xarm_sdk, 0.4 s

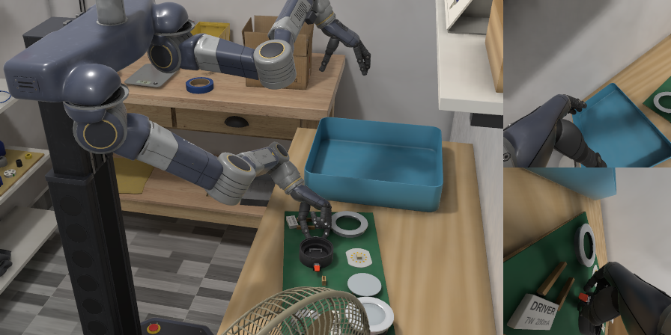R 496 62 846, 12 -62 -78, 98 18 1, 11, tips 15 29 124, 16 66 125, 6 43 74, -10 41 66, -21 39 60. L 512 401 1181, 0 0 -100, -100 0 0, 96, tips 15 12 123, 21 -106 124, 4 -106 125, -13 -107 122, -28 -104 102. Base. Camera 650 -1193 1839, -21 82 -52, 97 23 -2
right.set_servo_cartesian([496.2, 61.6, 846.3, 179.4, 39.0, 100.3])
right.set_gripper_position(94)
right.move_thumb(14.9, 28.8, 124.0)
right.move_index(15.5, 65.6, 125.4)
right.move_middle(6.2, 43.2, 74.4)
right.move_ring(-9.7, 40.6, 66.0)
right.move_little(-21.4, 39.0, 59.5)
left.set_servo_cartesian([512.5, 400.7, 1180.6, 179.9, 0.0, -90.0])
left.set_gripper_position(850)
left.move_thumb(15.1, 12.0, 123.1)
left.move_index(21.1, -105.7, 124.2)
left.move_middle(4.0, -106.2, 125.3)
left.move_ring(-12.5, -106.9, 121.5)
left.move_little(-28.1, -104.4, 102.2)
base.move(0.0, 0.0, 0.0)

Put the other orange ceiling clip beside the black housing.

right.set_servo_cartesian([496.1, 62.9, 846.6, 179.5, 46.9, 100.2])
right.set_gripper_position(42)
right.move_thumb(14.9, 32.8, 124.0)
right.move_index(15.5, 60.6, 125.4)
right.move_middle(6.1, 43.4, 74.2)
right.move_little(-20.8, 39.1, 58.9)
left.set_servo_cartesian([512.5, 400.8, 1180.7, 179.9, 0.0, -90.0])
base.move(0.1, 0.0, 0.0)
